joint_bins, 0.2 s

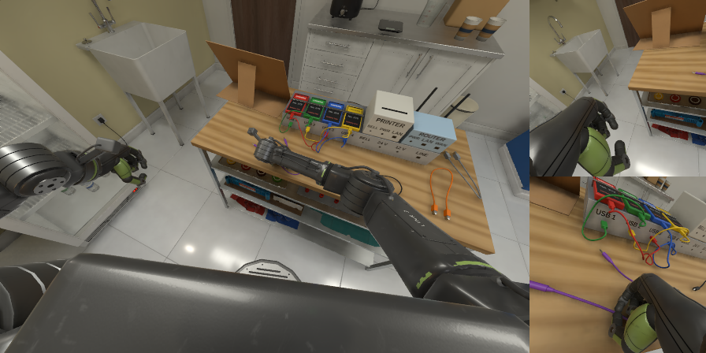R joints 58 0 -83 63 21 -86 117, 564 13 -5, 13 14 -98, 69 -72 -1, 0, tips 18 38 106, 19 51 107, 7 44 71, -10 40 63, -21 40 57. L joints 106 112 -108 143 57 -63 68, 324 372 195, 10 -23 -97, -90 -43 0, 9, tips 18 -30 106, 18 -64 108, 7 -43 74, -10 -40 66, -22 -39 60. Torso joints 467. Base. Head 7 57. Camera 90 11 603, 54 6 -84, 12 -99 0

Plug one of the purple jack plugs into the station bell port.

128 128 128 128 128 128 128 0 128 128 128 128 128 128 128 128 126 128 128 126 128 128 128 128 128 128 128 128 128 128 25 128 128 128 128 128 128 128 128 128 128 128 128 128 128 128 128 128 128 128 128 128
